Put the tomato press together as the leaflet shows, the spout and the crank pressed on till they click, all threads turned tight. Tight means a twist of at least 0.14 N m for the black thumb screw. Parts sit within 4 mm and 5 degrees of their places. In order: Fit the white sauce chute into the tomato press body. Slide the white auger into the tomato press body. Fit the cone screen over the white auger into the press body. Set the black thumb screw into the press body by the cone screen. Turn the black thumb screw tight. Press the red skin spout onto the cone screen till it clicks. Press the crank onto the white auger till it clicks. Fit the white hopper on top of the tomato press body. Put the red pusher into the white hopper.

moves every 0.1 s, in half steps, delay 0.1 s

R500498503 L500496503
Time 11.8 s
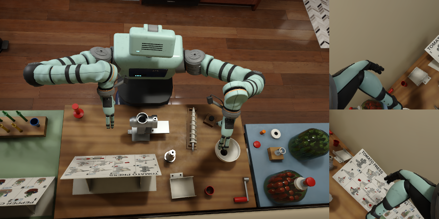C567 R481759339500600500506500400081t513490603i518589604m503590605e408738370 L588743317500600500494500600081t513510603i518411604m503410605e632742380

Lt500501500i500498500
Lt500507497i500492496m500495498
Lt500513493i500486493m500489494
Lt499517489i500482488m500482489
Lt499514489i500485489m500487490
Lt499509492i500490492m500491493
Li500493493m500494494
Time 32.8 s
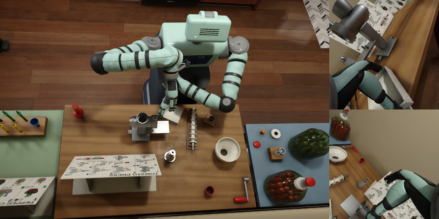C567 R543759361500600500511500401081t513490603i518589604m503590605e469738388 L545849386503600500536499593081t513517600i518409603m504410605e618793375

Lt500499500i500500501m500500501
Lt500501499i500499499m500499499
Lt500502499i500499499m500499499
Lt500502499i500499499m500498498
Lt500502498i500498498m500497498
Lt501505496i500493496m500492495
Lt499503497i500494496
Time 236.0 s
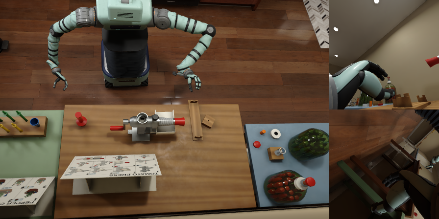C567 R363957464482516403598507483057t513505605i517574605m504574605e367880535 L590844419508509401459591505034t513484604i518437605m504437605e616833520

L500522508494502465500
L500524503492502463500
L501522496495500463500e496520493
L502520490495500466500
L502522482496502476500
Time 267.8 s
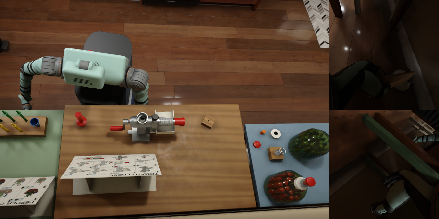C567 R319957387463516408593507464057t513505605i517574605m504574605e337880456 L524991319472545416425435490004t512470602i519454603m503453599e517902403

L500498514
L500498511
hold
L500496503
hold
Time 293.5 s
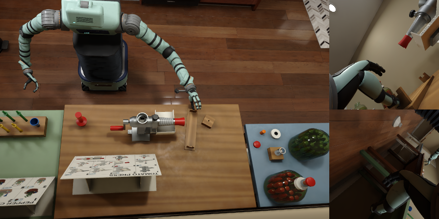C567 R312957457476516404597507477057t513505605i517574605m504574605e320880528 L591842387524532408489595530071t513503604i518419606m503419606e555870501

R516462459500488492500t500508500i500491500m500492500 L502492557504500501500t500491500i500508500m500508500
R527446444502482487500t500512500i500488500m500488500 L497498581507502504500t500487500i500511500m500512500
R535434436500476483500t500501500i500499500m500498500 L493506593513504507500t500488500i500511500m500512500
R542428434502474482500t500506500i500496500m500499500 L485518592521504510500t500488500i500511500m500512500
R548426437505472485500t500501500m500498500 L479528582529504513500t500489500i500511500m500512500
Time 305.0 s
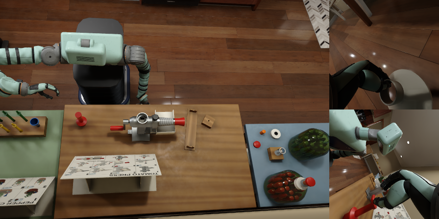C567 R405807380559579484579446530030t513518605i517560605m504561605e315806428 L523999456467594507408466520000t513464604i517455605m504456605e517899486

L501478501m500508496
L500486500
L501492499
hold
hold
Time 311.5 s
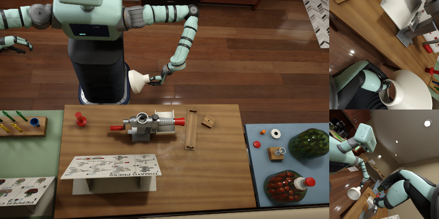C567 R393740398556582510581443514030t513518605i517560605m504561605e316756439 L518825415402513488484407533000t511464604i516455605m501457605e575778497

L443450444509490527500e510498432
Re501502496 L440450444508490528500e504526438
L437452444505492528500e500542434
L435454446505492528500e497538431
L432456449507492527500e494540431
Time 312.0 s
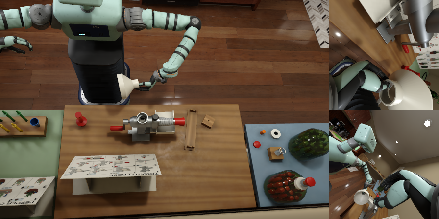C567 R393740398556582510581443514030t513518605i517560605m504561605e316756439 L501811398403488480507403524000t511464604i516455605m501457605e577783478

L426458452505494528500e490546429
L423458455505494528500
L419460459504494527500
L416462464504496527500
L413462470501496527500
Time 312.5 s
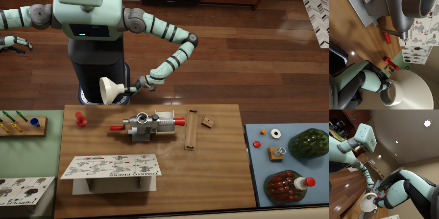C567 R393740398556582510581443514030t513518605i517560605m504561605e316756439 L480799385410465473531407520000t511464604i516455605m501457605e572793458

L410464476499496525500m503510494
L406466483500498523500
L404466492498500521500
L401468501497500520500m501509495
L401470512495502518500e450426404
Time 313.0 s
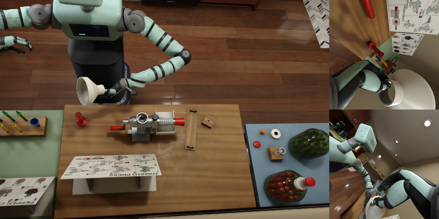C567 R393740398556582510581443514030t513518605i517560605m504561605e316756439 L455790379421445471551416520000t511464604i516456604m504456605e561793435

L402472522493504515500e442422408
L406478529493504510500e432440418
L407480536493504507500e425464428
L411480544491504505500e422478439
L414482549490504504500e420484446
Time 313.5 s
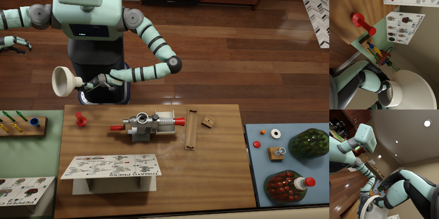C567 R392740398556582510581443514030t513518605i517560605m504561605e316756439 L429784386428435477561424523000t510464604i516456604m505455605e543778414

L421484554490506504500e423488455
L434486552491506503500t502477489i500515493e430492465
L448488544492504500500
L464492532494502500500
L480492522497502500500t504477489i499512494m499513494
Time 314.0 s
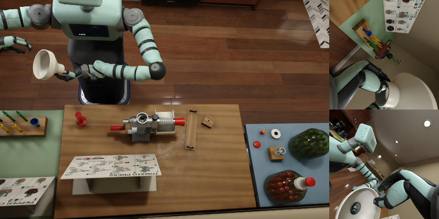C567 R392740398557582510581443514030t513518605i517560605m504561605e316756439 L410781398428432486564428527000t508464604i517459604m505454606e525776405

L491494514497502500500
L498496507t507477489i499509495m499514492
hold
Lt511478490i499506497m500516491
Li500508496m503516491
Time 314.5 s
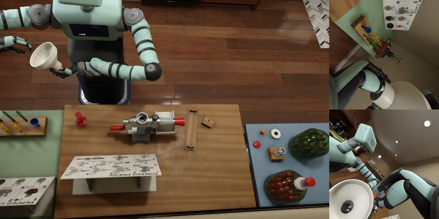C567 R392740398557582510581443514030t513518605i517560605m504561605e316756439 L408780400428431488564428527000t505463603i517460603m501453606e523775404

hold
hold
hold
L503496506t511478489i495508495m501517490
hold
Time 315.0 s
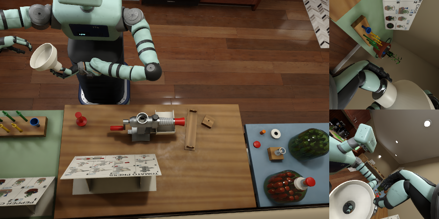C567 R392740398557582510581443514030t513518605i517560605m504561605e316756439 L408780400428431488564428527000t508463603i522461603m504453607e523775404

hold
R515498513497502506500t500499499i500501500m500501500 Lt512478489i495510494
R529498522493504513500
R543498533491506520500t500499500
R554502539488508525500
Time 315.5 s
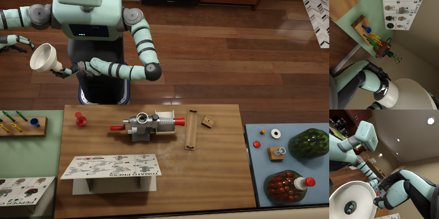C567 R396741401551586506585449514031t513518604i518561605m504562605e317754439 L408780401428431488564428527000t508464604i516457604m502454606e523775404

R557510536487510527500 Lt513476488i501513494m502513492
R555518531487510524500
R543522522490508521500
R531520512493506515500 Lt508475487m500510494
R518512505496504510500
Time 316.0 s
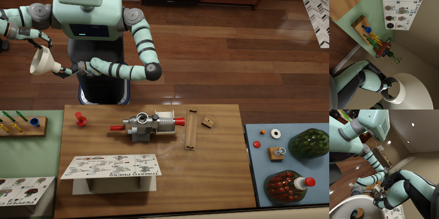C567 R408745408532595494594469511032t513517605i518561605m504562605e320750436 L408780401428431488564428527000t515465605i514456604m505458603e523775404

R508504503 Lt502476488m500504499
R504500504499500501500 Lt497481491i503517492m500499502
R504500504 Lt493484491
R506500503499500501500
R504500501
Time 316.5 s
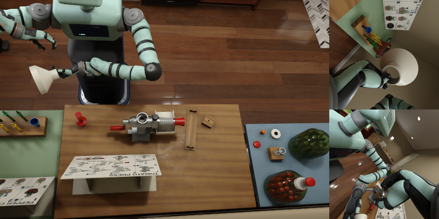C567 R410748408527596491596474510032t513517605i518561605m504562605e321749434 L408780401428431487564428527000t526451598i515458603m504465601e523775404

R504500501
R503500503499500501500
R503498503
hold
hold
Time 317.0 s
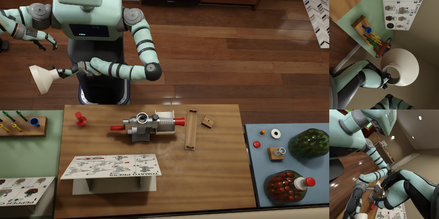C567 R411748408526596490596475511032t513517605i518561605m504562605e321749434 L408780401428431487564428527000t526450598i515458603m504464601e523775404

R496498496503498494500t500499500i500501500m500501500
R488498487506494489500
R476498478507490482500
R469498471510488476500
R465500467512486472500
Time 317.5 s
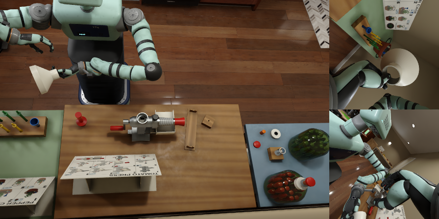C567 R407748404537593497592464514034t512517605i518562605m504563605e320752435 L408780401428431487564428527000t526450598i515458603m504464601e523775404

R465500464512486472500
R467502465512486472500
R467504465513484471500
R468508464513484471500
R468510464512486472500
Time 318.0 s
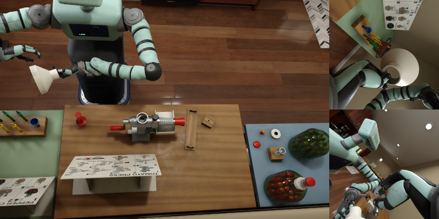C567 R397749393563576516573435521034t512517605i518562605m504563605e318764433 L408780401428431487564428527000t526450598i515458603m504464601e523775404

R470514465512486472500
R471518467513486471500
R475524468512486472500
R479528473512484472500
R488534481510486473500
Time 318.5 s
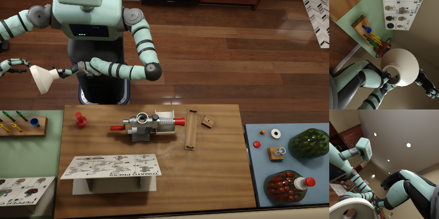C567 R389755384578553534549415520034t512517605i518562605m504563605e322776426 L408780401428431487564428527000t526450598i515458603m504464601e523775404

R496534490509488478500
R503526497507490482500
R504518501504494487500
R504510504503496494500
R504504504
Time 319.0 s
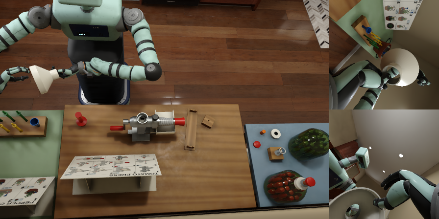C567 R388762382582538543534408518034t512517605i518562605m504563605e324784423 L408780401428431487564428527000t526450598i515458603m504464601e523775404

hold
R503498503501500499500
R503498503
R503498503499498499500
R504498504499498499500
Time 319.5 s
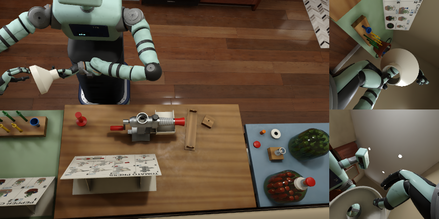C567 R389763382582537544533407517034t512517605i518562605m504563605e325786423 L408780401428431487564428527000t526450598i515458603m504464601e523775404

R504498504
R503498503
hold
hold
R515498510501500499500t500504500i500498500m500497500
R527500516t500505500i500496500m500495500
